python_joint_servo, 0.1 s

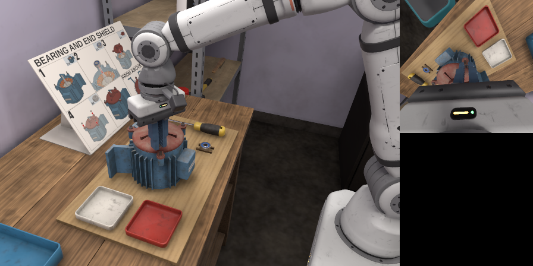R joints -17 19 97 0 64 -138, 549 153 176, -1 0 -100, 42 91 -1, 9. Torso joints 395. Camera 227 622 602, 35 -74 -57, -89 -46 5
arm.servo_j([-0.303, 0.335, 1.698, 0.000, 1.119, -2.409])
arm.gripper.move(0.009)
torso.move(0.395)

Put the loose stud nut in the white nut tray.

arm.servo_j([-0.336, 0.372, 1.631, 0.000, 1.148, -2.020])
arm.gripper.move(0.000)
